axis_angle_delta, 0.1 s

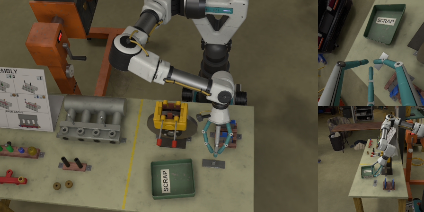R 552 47 897, 51 0 -86, -86 -4 -51, 18, tips 0 -16 199, 13 7 199, -13 7 199. Camera 1211 54 2319, -50 -16 -85, -17 98 -8

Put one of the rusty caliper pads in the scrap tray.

position: -0.7 -0.9 6.7; rotation: 0.04 1.00 0.00 7.0; gripper: 1.9; thumb: 0.0 -0.1 0.1; index: 0.1 0.1 0.1; middle: -0.1 0.0 0.0
